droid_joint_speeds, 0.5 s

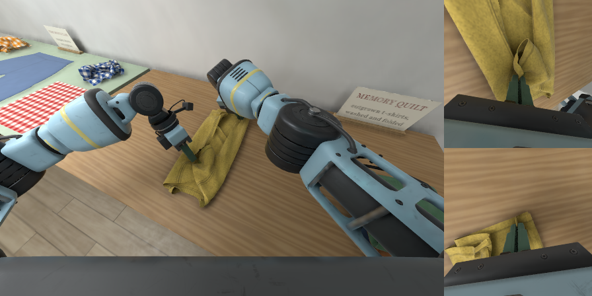R joints 115 -16 -84 16 56 -88 58, 703 -77 821, 19 -38 -91, -45 -86 26, 3. L joints 102 37 -70 101 96 -85 11, 483 99 837, -18 -38 -91, -73 -56 38, 3. Torso joints 336. Base. Head 0 52. Camera 212 1 1229, 62 0 -79, 0 -100 0

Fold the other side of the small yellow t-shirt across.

[0.00, 0.00, 0.00, 0.00, 0.00, 0.00, 0.00, 0.95, 0.00, 0.02, 0.01, 0.05, 0.00, 0.01, 0.06, 0.95, 0.000, 0.000, 0.000, 0.000, 0.00, 0.00]
